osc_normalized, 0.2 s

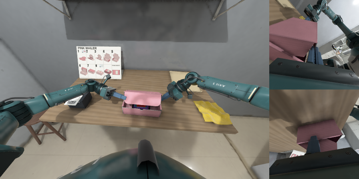R 530 -132 83, 2 59 -81, -100 2 -1, 0. L 461 102 141, -17 -96 -21, -81 2 59, 2. Base. Head 6 41. Camera 112 8 515, 75 7 -66, 10 -100 0

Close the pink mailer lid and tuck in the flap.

[0.000, 0.000, 0.000, 0.000, 0.000, 0.000, 1.00, 0.014, -0.002, -0.067, -0.004, -0.371, 0.000, 1.00, 0.000, 0.000, 0.000, 0.000, 0.000]
